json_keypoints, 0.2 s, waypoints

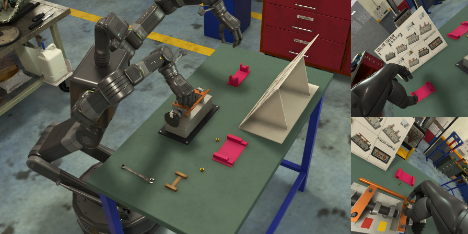R 448 -83 991, 0 0 -100, 86 -51 0, 8, tips 14 30 124, 15 63 125, 7 44 67, -10 40 59, -22 40 53. L 568 284 1062, 0 0 -100, -93 37 0, 46, tips 14 -16 125, 24 -76 125, 6 -77 125, -10 -40 66, -21 -39 59. Camera 797 -1372 2119, -22 71 -67, 97 23 -7
{"right": {"points": [448.0, -82.7, 1111.1, 435.4, -75.8, 991.2, 459.6, -90.1, 991.1], "thumb": [14.2, 30.2, 124.0], "index": [15.2, 63.2, 125.1], "middle": [6.6, 43.6, 67.5], "ring": [-9.9, 39.7, 59.4], "little": [-21.7, 39.6, 53.5]}, "left": {"points": [567.8, 283.7, 1182.2, 537.3, 295.9, 1062.2, 598.2, 271.5, 1062.2], "thumb": [14.5, -16.1, 124.8], "index": [23.9, -76.4, 125.1], "middle": [6.0, -77.1, 124.9], "ring": [-10.1, -39.9, 66.3], "little": [-21.0, -39.1, 59.3]}}

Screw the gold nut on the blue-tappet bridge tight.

{"right": {"points": [448.2, -82.8, 1111.2, 433.4, -82.6, 991.2, 462.2, -84.1, 991.2], "thumb": [15.1, 29.6, 124.0], "index": [14.8, 63.4, 125.0], "middle": [6.6, 43.6, 72.5], "ring": [-9.9, 39.7, 62.4], "little": [-21.7, 40.6, 57.5]}, "left": {"points": [567.6, 283.8, 1182.2, 536.9, 296.2, 1062.3, 598.3, 271.6, 1062.2], "thumb": [14.6, -15.8, 124.0], "index": [24.0, -76.5, 125.1], "middle": [5.9, -77.2, 124.9], "ring": [-10.2, -40.1, 65.6], "little": [-20.6, -39.1, 59.5]}}
